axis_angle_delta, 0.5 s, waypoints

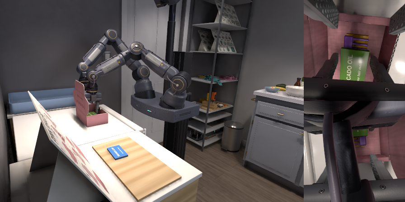R 483 -200 927, 3 35 -94, 100 -7 0, 60. L 495 -126 888, 8 -1 -100, -99 7 -8, 62. Base. Camera 906 921 1271, -63 -73 -27, -77 64 5

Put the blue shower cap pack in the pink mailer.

right position: 0.0 0.0 -0.4; rotation: -0.60 -0.09 -0.79 0.3
left position: -0.8 1.1 5.3; rotation: 0.65 -0.51 -0.57 0.1; gripper: 6.7
base: 0.0 0.0 0.0
